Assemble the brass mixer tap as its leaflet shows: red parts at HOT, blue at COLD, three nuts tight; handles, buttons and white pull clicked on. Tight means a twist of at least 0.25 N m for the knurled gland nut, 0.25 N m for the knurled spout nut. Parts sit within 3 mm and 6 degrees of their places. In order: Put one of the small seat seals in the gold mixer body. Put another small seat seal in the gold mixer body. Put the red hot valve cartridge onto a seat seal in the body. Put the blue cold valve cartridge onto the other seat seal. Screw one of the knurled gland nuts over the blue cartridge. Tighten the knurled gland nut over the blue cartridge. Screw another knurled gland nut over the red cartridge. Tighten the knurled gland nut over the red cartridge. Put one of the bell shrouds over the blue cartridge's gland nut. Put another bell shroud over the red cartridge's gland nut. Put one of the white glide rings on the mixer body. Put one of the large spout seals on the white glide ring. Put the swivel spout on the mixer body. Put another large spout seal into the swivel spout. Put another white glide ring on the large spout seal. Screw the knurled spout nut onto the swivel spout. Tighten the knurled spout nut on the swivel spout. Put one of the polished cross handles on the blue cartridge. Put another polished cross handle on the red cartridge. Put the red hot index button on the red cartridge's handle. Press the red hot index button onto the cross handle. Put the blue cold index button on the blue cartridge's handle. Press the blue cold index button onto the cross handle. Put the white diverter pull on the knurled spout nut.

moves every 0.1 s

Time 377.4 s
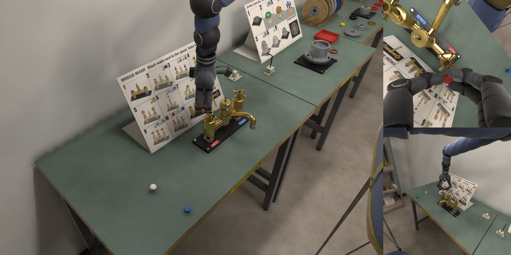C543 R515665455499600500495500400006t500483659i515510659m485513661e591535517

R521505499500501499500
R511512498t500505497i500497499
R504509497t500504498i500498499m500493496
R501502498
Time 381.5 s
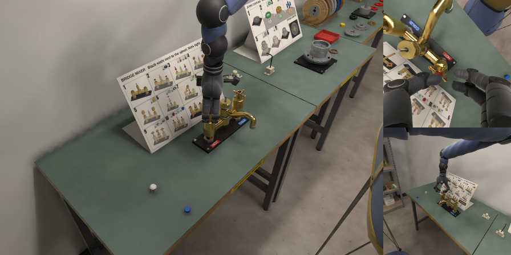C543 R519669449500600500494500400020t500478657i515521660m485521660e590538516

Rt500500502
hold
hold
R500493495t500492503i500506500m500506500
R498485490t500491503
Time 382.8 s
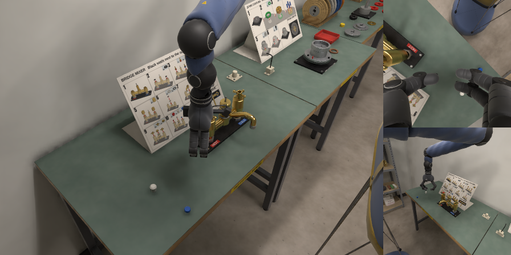C543 R509672412500600501492501400032t500472659i515526660m485526660e560543499

R489519452e463519470
R488520452500501500500e465522469
R488522453499501501500e469523469
R489526455499501501500e472526469
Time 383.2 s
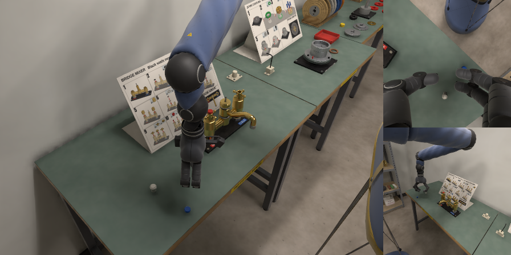C543 R505681394501600500491500400032t500472659i515526660m485526660e543551484

R490527459500501501500e475526470
R492529464e479528471
R494527475e487523480
R497521486
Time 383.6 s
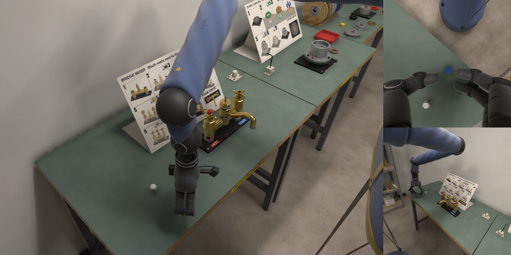C543 R501695378501600501490501401032t500472659i515526660m485526660e533562471

R500511495
hold
R501499499
hold
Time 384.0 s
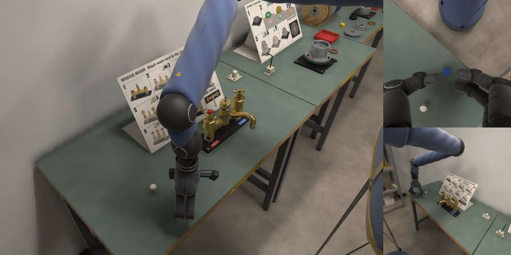C543 R501697378500600500490500400032t500472659i515526660m485526660e533564470

R500501498
R500510500
R500520501
R500523501
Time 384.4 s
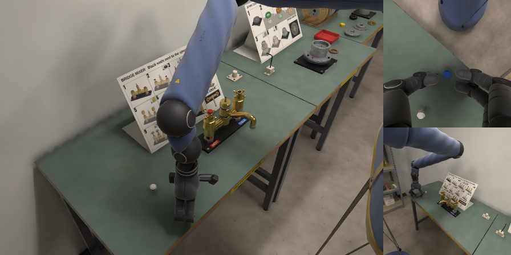C543 R500703378500600500490500400032t500472659i515526660m485526660e533568470

R499520500
R501511499
hold
hold
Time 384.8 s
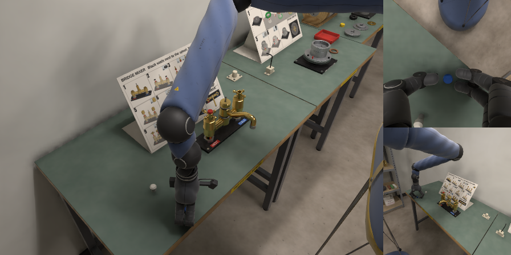C543 R500707379500600500490500400032t500472659i515526660m485526660e534572469

R500499499
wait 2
Rt500506500i500495500m500495500
hold
Rm500495500
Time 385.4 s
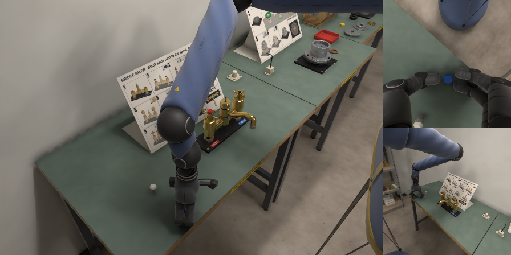C543 R500707379500600500490500400025t500476659i515523660m485523660e534572469

Rt500503500i500495500m500495500
Rt500502500i500495500m500495500
Rt500502500i500495500m500495500
Rt500503500i500495500m500495500
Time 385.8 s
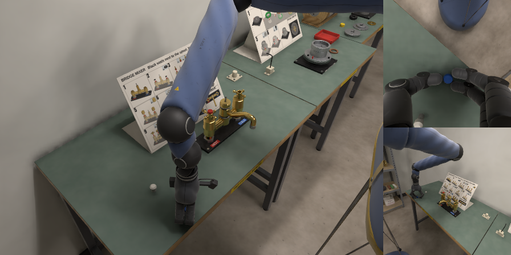C543 R500707379500600500490500400016t500479659i515518660m485518660e534572469

Rt500504500i500495500m500495500
Rt500504500i500495500m500495500
Rt500501500i500495500m500495500
Rt500501499i500499500m500499500
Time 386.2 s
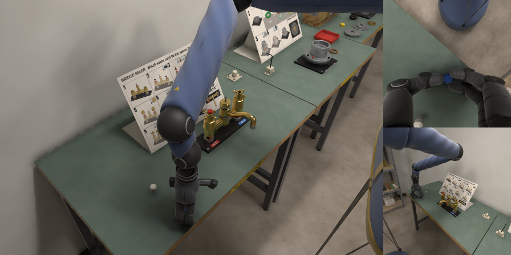C543 R500707379500600500490500400009t500481659i515513660m485513660e534572469

Rt500503497i500498498m500498498
Rt500506496i500497497m500497497
Rt500506496i500496497m500496497
R500495498t500506497i500495498m500495498
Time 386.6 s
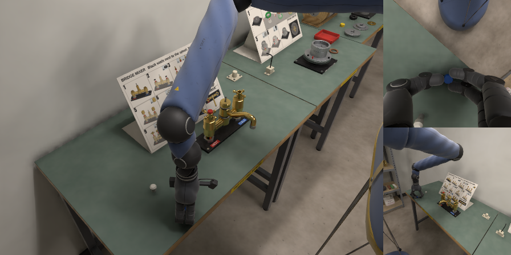C543 R500707379500600500490500400007t500483657i515513659m485512659e534572469

R500487498t500504499i500496499m500497500
R504476502m500498500e502483508
R510467508e507476516
R517464516e513474522
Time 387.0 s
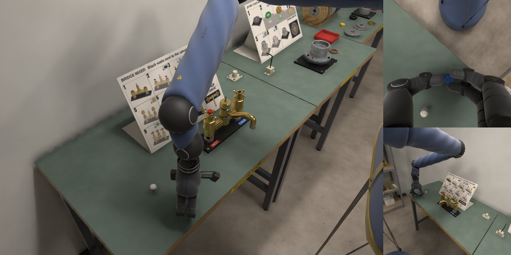C543 R502698380499600500490500400007t500483658i515513660m485512660e535565473

R524465526t500504498i500495497m500497498e522474531
R528468532t500505498i500494497e529476536
R530472536500499499500m500496498e534478538
R529475538t500506498i500493497e538479539
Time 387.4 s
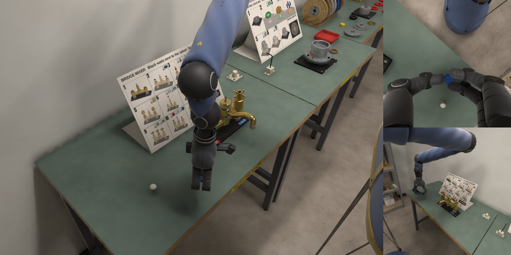C543 R513684394499600500491500400006t500484658i515513660m485511659e546554487

R529478540e542480539
R528479542e545481537
R527481543500499499500e550483537
R526483544e552485535
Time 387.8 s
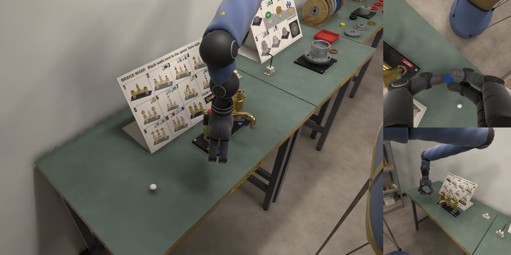C543 R525675413499600499492499400005t500484658i515513660m485510659e566546504

R524484546t500505498m500498500e553486531
R524485546501499499500t500504498i500494497e556488529
R522485547t500505497e557487526
R521487547i500493497m500497498e558488523
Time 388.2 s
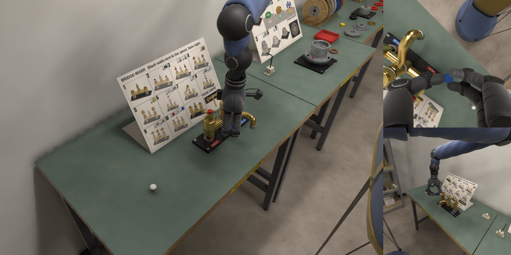C543 R536669434500600500493499400006t500483659i515513660m485511660e590539517

R519488548i500494497
R518489550501499500500t500504498m500498499
R517489551
R515491551t500505498e554495510
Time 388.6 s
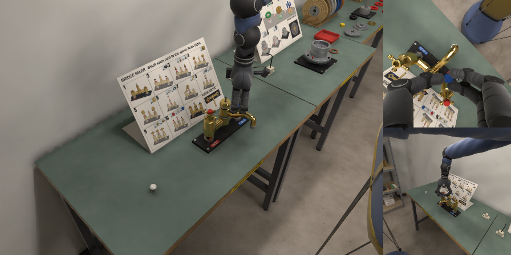C543 R543664457500600499494499400006t500483659i515513660m485511660e617536524

R513494551i500493497m500497499e549496507
R510497549i500494497e543499505
R509502546m500498499e535502503
R506507536m500497499
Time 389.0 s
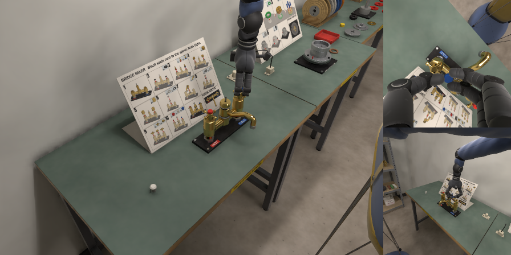C543 R548664479500600499494499400006t500483659i515513660m485511660e635535527

R503513521m500498499
R501512509t500504498
R500505502
hold
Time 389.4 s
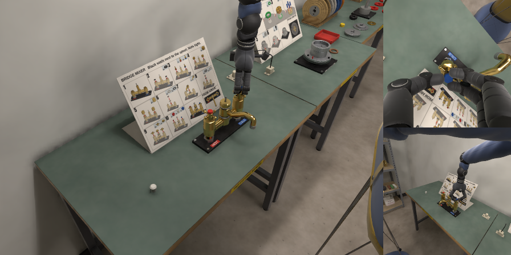C543 R548668486500600500494500400006t500483659i515513660m485511660e638537527

hold
hold
hold
R499500499
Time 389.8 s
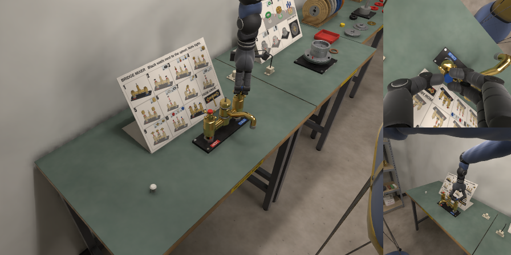C543 R549668486500600500494500400006t500483659i515513660m485511660e638537527

R499502499500499500500
R499503499
R500504498
R501503498
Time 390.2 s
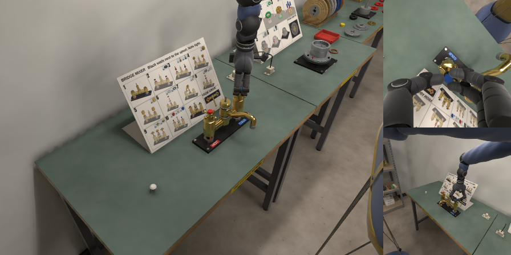C543 R548670486500600500495500400006t500483659i515513660m485511660e637538527

R501502499
hold
Rt500505498
hold
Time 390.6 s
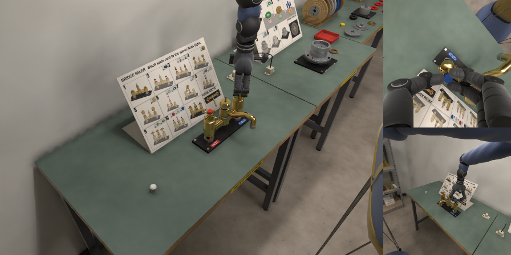C543 R548671486500600500495500400006t500483659i515513660m485511660e637539527

hold
Rt500503499i500497499m500499500
Rt500500499i500499500m500499500
Rt500498500i500501500m500502500
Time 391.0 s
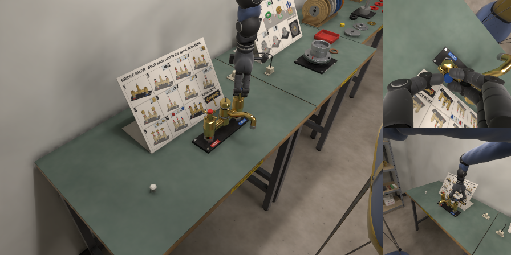C543 R548671486500600500495500400007t500483659i515513660m485511660e637539527

Rt500497500i500503500m500503500
Rt500496500i500505500m500505500
Rt500495500i500507501m500509501
Rt500498500i500508501m500510501
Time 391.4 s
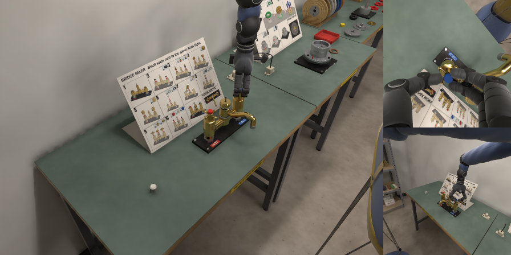C543 R548671486500600500495500400015t500478659i515516659m485515659e637539527

Ri500507501m500509501
Ri500506501m500503500
R500499498i500501500m500499500
R500496498i500499500
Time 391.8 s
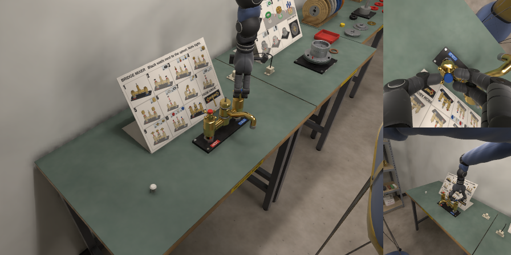C543 R548671486500600500495500400022t500478659i515523660m485522660e637539527

R500491498i500498500
R501487497
R501487494
R500490490
